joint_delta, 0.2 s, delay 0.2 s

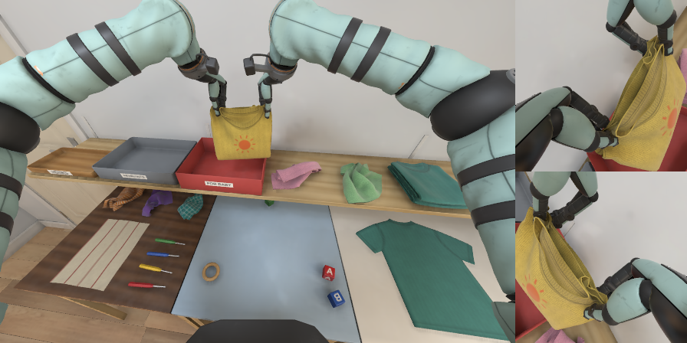R joints 106 40 -68 78 109 -96 78, 543 -21 612, 0 0 -100, 97 25 0, 1, tips 13 27 106, 18 42 105, 3 40 106. L joints 100 52 -64 83 112 -92 61, 552 105 613, 1 0 -100, -93 36 -1, 1, tips 13 -28 106, 18 -42 105, 2 -41 105. Torso joints 411. Base. Head 0 40. Camera 83 1 793, 76 0 -65, 0 -100 0

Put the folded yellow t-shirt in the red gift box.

R510463469531478502593499t504534484i497480490m502489494 L445566520568499528458499t503465483i497520489m503509495 B500500500 E500500
